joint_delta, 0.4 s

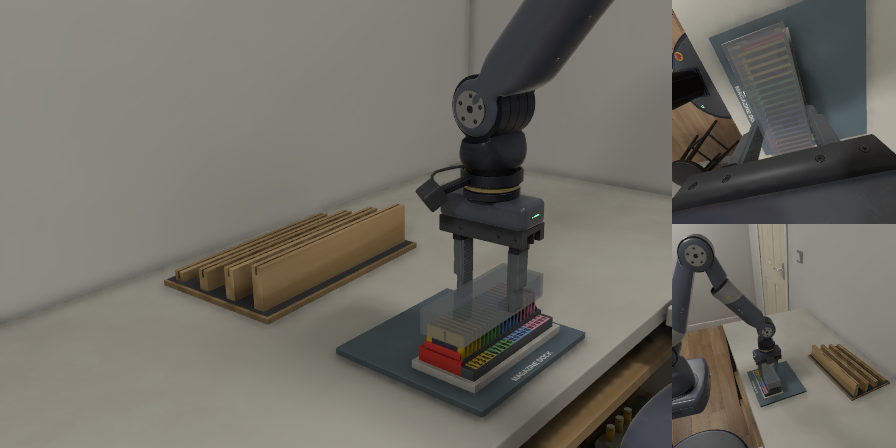R joints 0 36 106 0 39 -98, 430 0 79, -2 0 -100, 99 14 -2, 57. Torso joints 540. Base. Camera -107 641 458, 75 -58 -33, -62 -78 -3

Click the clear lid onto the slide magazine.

R499506501499490501490 B500500500
